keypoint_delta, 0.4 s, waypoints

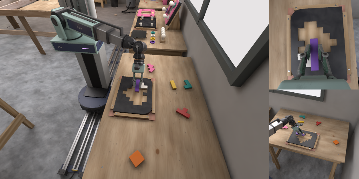R 19 572 557, -6 84 -54, -99 0 12, 24. Camera 642, 0 74 67, 100 0 0

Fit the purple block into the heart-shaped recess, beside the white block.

R501506499489500502511500500
